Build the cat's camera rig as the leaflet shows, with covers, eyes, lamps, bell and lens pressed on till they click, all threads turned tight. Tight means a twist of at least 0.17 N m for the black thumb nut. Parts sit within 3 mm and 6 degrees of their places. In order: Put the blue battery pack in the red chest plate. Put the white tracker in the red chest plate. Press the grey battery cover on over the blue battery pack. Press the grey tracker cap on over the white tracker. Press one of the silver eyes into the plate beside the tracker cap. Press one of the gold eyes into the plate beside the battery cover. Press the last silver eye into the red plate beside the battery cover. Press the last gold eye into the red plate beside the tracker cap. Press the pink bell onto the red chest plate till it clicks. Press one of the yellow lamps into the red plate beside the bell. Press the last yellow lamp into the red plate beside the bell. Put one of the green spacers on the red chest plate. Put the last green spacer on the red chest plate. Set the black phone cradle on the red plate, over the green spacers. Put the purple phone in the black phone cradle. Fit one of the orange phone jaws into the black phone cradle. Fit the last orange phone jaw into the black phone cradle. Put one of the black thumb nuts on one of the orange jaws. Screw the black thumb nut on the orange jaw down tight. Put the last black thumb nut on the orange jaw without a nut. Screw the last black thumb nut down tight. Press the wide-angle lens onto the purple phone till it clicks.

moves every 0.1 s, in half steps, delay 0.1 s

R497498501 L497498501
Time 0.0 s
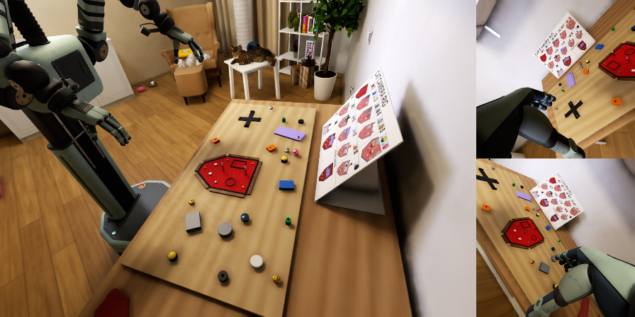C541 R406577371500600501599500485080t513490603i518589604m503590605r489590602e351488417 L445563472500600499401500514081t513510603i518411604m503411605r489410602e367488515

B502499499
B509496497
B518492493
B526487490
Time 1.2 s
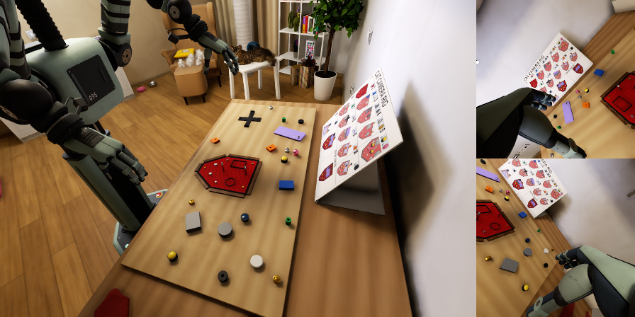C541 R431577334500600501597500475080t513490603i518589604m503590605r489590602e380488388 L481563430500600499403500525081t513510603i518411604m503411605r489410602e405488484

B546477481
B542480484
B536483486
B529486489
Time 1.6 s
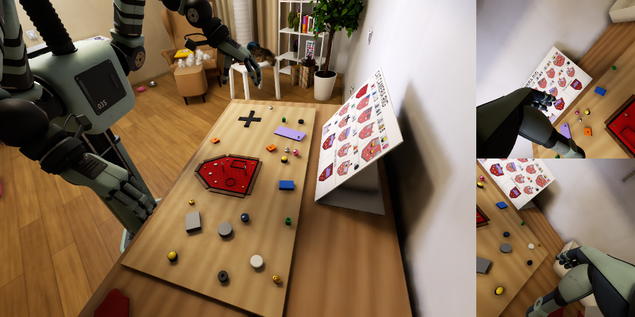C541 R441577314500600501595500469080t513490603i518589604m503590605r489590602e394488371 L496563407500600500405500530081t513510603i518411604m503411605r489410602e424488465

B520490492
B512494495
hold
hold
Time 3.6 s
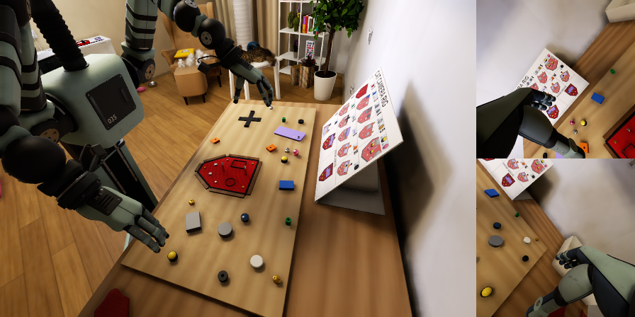C541 R445589307500600500594500467080t513490603i518589604m503590605r489590602e401498361 L502576399500600500405500532081t513510603i518411604m503411605r489410602e434498455

R497536501e503542499 L497536503e503542499
R499536502e503542499 L497536503e501542498
R499530502e497538503 L499530502e499540497
R499514502e496526505 L499516502e498528499
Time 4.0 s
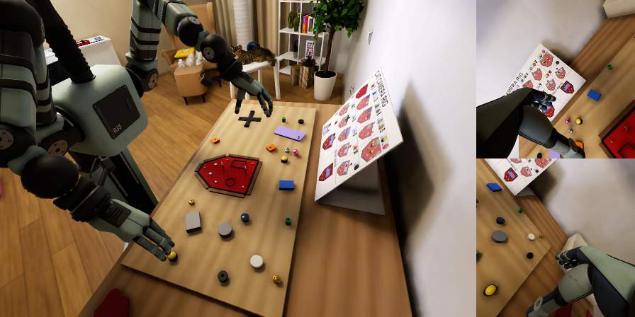C541 R445598307500600501594500467080t513490603i518589604m503590605r489590602e401507361 L502584399500600500405500532081t513510603i518411604m503411605r489410602e434507456

hold
hold
hold
hold
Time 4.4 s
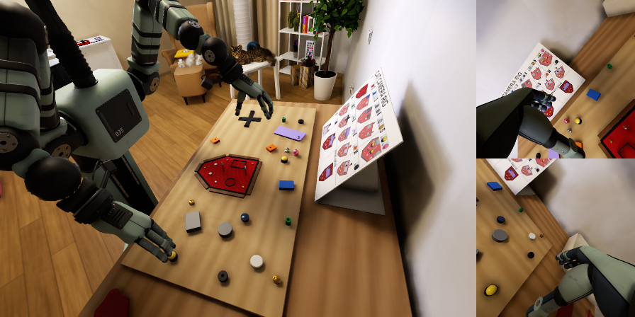C541 R445599307500600501594500467080t513490603i518589604m503590605r489590602e400510362 L502585399500600499405500532081t513510603i518411604m503411605r489410602e433510456

hold
R497500501
Li501500500r500511501
L497498501m501500500r500539494
Li502500500m502500500r501551474
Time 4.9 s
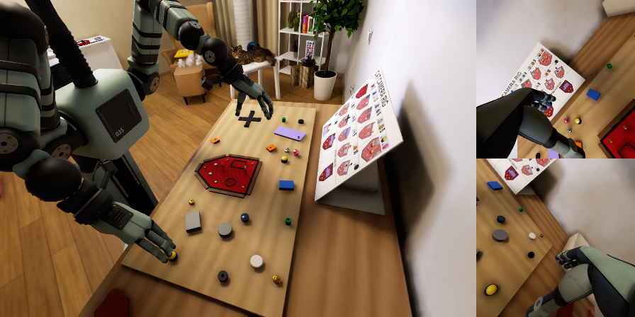C541 R445599307500600501594500467080t513490603i518589604m503590605r489590602e400510362 L502585399500600499405500532081t513510603i518411604m503411605r489412602e433510456

Lr502541458
Lr502519461
hold
hold
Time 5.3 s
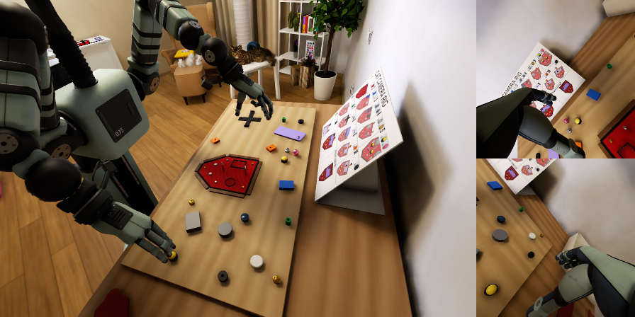C541 R445599307500600501594500467080t513490603i518589604m503590605r489590602e400510362 L502585399500600499405500532081t513510603i520411604m505411605r491466564e433510456

L507516492500498500500t500499500i500503501m500501500r500500497
L518534481500496500500t500496501i500507501m500504500
L530556467500494500500t500493501i500510501m500508500
L539572455500490500500t500492501i500510500m500510500
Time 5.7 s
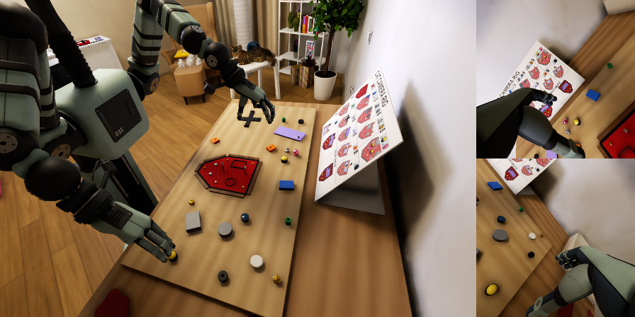C541 R445599307500600500594500467080t513490603i518589604m503590605r489590602e400510362 L504589397500600500405500530081t513509604i520414605m505412605r492467556e436512453

L544584449500488500500t500493501i500504500m500510500
L547586447501490498500t500495500i500503500m500505500
L547586447499490497500t500496500m500504500
L544586449498490499500t500496500
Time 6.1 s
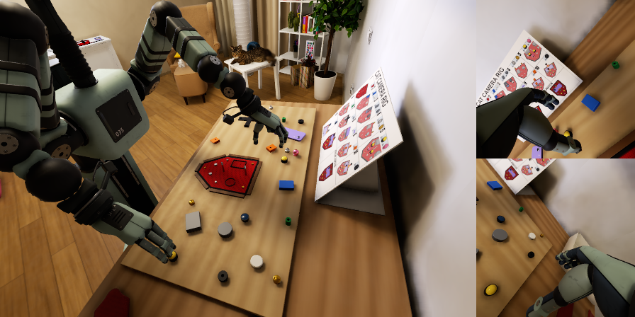C541 R445599307500600501594500467080t513490603i518589604m503590605r489590602e400510362 L514607386499600500403499523065t513500605i520423606m505423605r492467555e446526438

L539578455498490499500t500497500i500502500m500503500
L532566463499492497500t500487500i500507500m500507499r500499498
L523548475501494498500t499500500i500499500m500501500r500499500
L513532484t500502500i500498500m500498500r500500501
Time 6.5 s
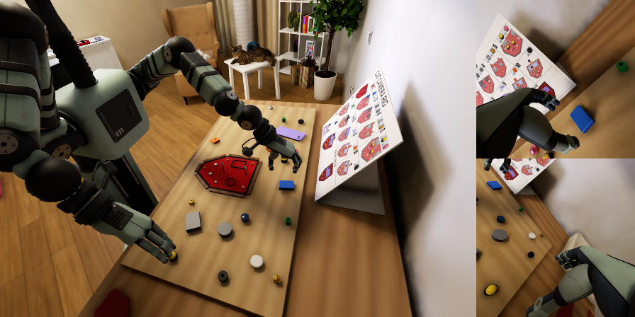C541 R445599307500600501594500467080t513490603i518589604m503590605r489590602e400510362 L523624375499600500401499516055t513494605i520427606m505427605r492466555e452546425

L505516493
L501504503498500499500
L499498504
hold
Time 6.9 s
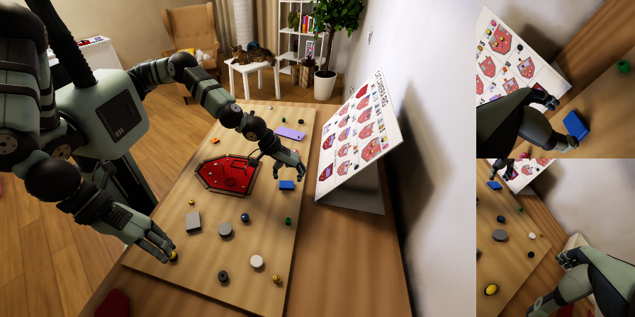C541 R445599307500600501594500467080t513490603i518589604m503590605r489590602e400510362 L525629373499600500401499514058t513496605i520425606m505425605r492466556e452553422

hold
hold
L499496504
L498496506
hold
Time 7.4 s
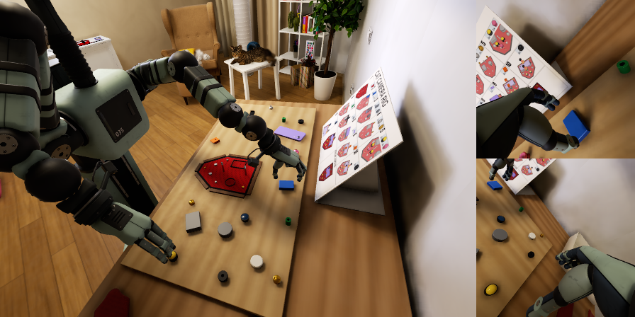C541 R445599307500600501594500467080t513490603i518589604m503590605r489590602e400510362 L525628373500600499401500514059t513496605i520425606m505425605r492466556e452553422

hold
L499498504
hold
L498508506500498500500
L498524506
L498534506
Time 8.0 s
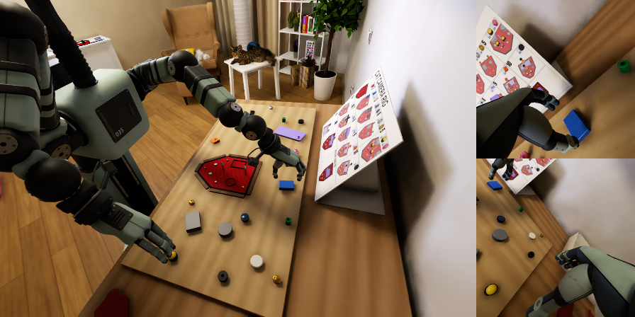C541 R445599307500600501594500467080t513490603i518589604m503590605r489590602e400510362 L525629374499600499401500514059t513496605i520425606m505425605r492466556e453553422

L499536504498498499500
L499530504t500498500i500502500m500504500
L497520503t500497500i500504500m500505500
L497508503t500497500m500505500
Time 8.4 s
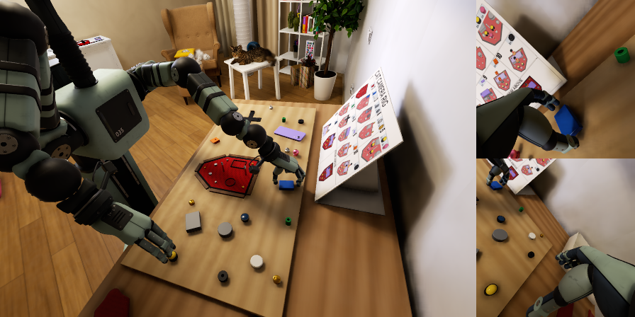C541 R445599307500600501594500467080t513490603i518589604m503590605r489590602e400510362 L525637374500600499401500512058t513496605i520425606m505426605r492466556e454558422

Lt500497500i500504500m500504500
Lt500497500i500504500
Lt500497500
Lt500500499i500499500
Lt500489499i500505499m500506499r500500499
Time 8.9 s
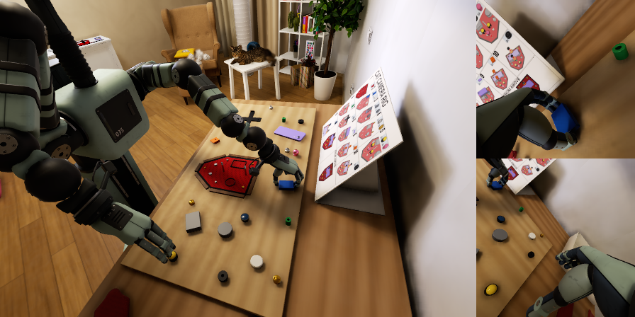C541 R445599307500600501594500467080t513490603i518589604m503590605r489590602e400510362 L525638374500600499401500512047t513491605i520432606m505432605r492466556e454558421

L493492506t501477496i499511498m500512497r500500497
L487478510500502500500t502471494i499515498m500515496
L474462522500504500500t501479496i499510499m500511497
L455450538500506500500t501484497i500509499m500510498r500500498
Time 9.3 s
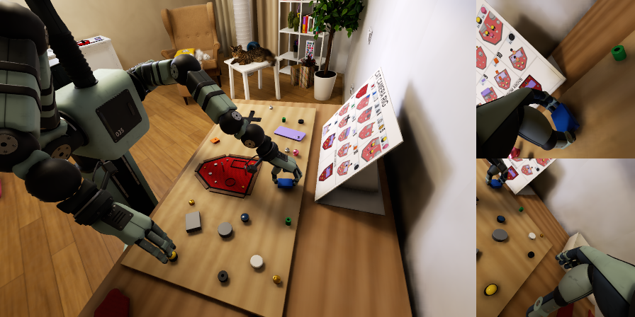C541 R445599307500600501594500467080t513490603i518589604m503590605r489590602e400510362 L523635375500600499401500514043t513489604i520434605m505434605r492466553e454555422

L434442553500508500500t500488499i500506500m500507499r500500498
L415440568502510501500t500492500i500504500m500506500r500500498
L403454576501512503500t500494500i500503500m499505500r500500498
L396476579501514503500t500495500i500502500m499504500r500499498
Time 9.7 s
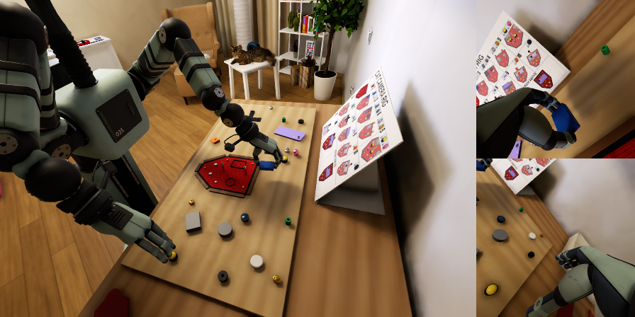C541 R445599307500600501594500467080t513490603i518589604m503590605r489590602e400510362 L508623387500600500402500520044t513490605i520434605m506434605r492466551e450534433

L402508573501514503500t501496500i500501500
L417542562501510503500m500503500r500499500
L441556546501508503500t500497500r500500502
L466552525m500502499
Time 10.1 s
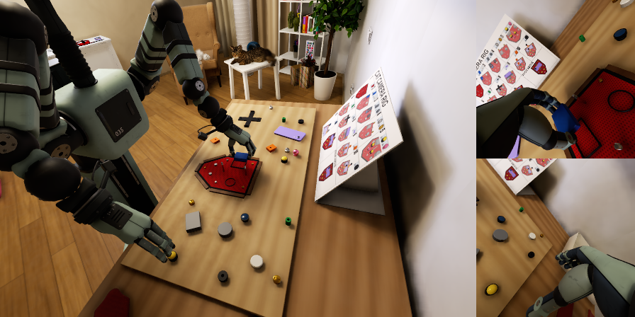C541 R445599307500600501594500467080t513490603i518589604m503590605r489590602e400510362 L488627401499600500404499530045t513491605i520433606m505434606r492465550e445522444

L484536513i500501500r500500503
L493516506t500495500
Lt500492499i499502499m500504499r500500501
Lt500490499i499503499m500505499r500500498
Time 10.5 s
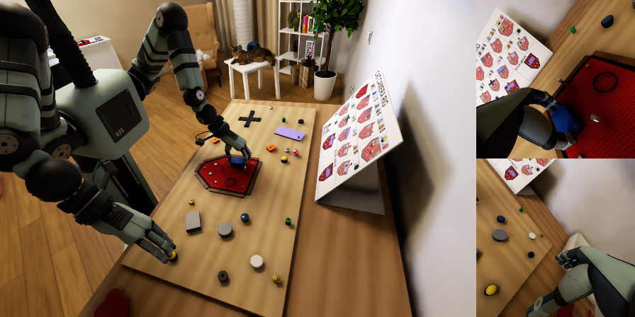C541 R445599307500600501594500467080t513490603i518589604m503590605r489590602e400510362 L485634403499600500405499531045t513491605i520433606m505434605r492465553e448525442

Lt500490499i500504500
Lt500493499i500503500m500504499r500500498
Lt500495499i500502500r500499498
L500498500t500496500m500503500r500500499
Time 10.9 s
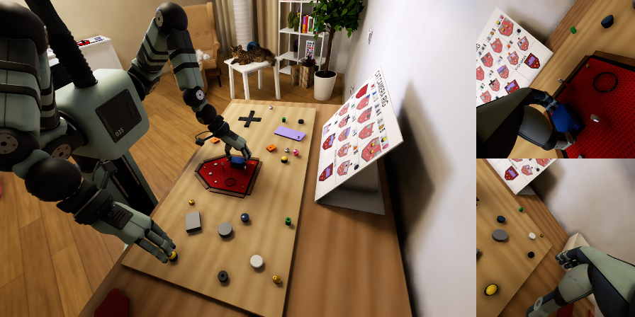C541 R445599307500600501594500467080t513490603i518589604m503590605r489590602e400510362 L485634403499600500405499531044t513490604i520433605m505434605r492465550e448525442

Lt500497500i500501500r500500501
Lm500502500r500501502
Lt500497500r500501502
Lr500500502
L497500501498502499500t500498500i500501500r500500502
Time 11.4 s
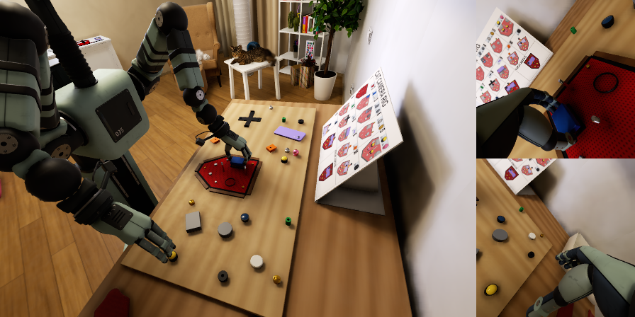C541 R445599307500600501594500467080t513490603i518589604m503590605r489590602e400510362 L485634403499600500405499531045t513491604i520433605m505434606r492466551e448525442

L499502502495504502500e516508519
L501504503491504505500
L501504503493502506500t500497500r500500501
L500504504
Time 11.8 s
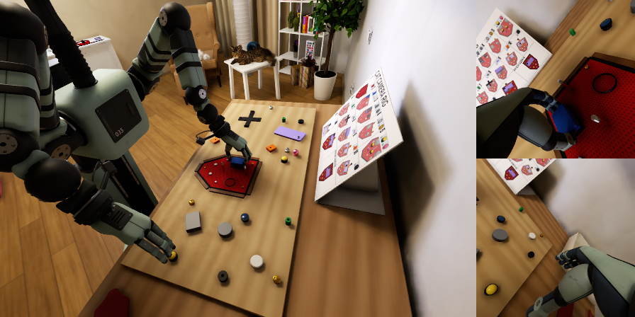C541 R445599307500600501594500467080t513490603i518589604m503590605r489590602e400510362 L485634403497600497406498533046t513492604i520433605m505434606r492466553e450526446

L501502503
L501502503
L499502502502500494500r500500499
L496504500504500491500
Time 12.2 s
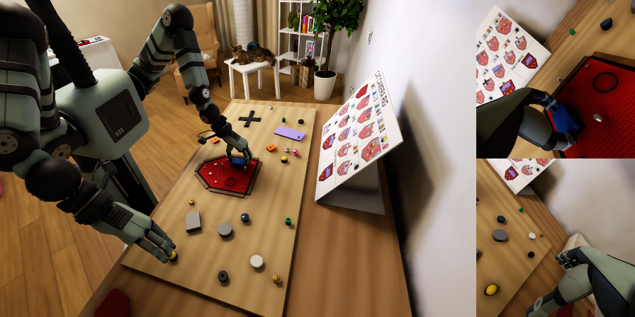C541 R445599307500600501594500467080t513490603i518589604m503590605r489590602e400510362 L486635403496600496406497533046t513492604i520433605m505434606r492466554e451527447

L494506498506500491500
L496504499505500493500
Lt500499500i500501500m500501500
Lt500501500i500499500m500499500
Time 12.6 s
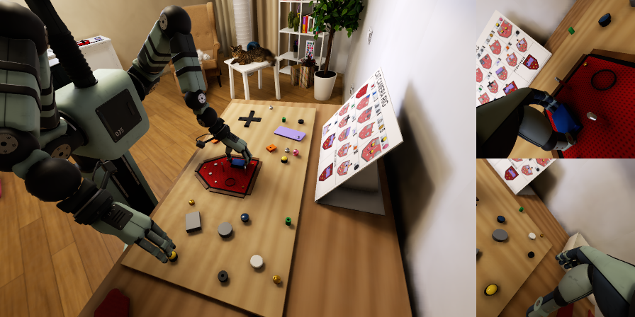C541 R445599307500600501594500467080t513490603i518589604m503590605r489590602e400510362 L486636403502600500406502533046t513492604i520433605m505434606r492466553e450528442

hold
Lt500501500i500498500m500499500
L497500501t500501500i500498500m500498500
Lt500503500i500496500m500496500
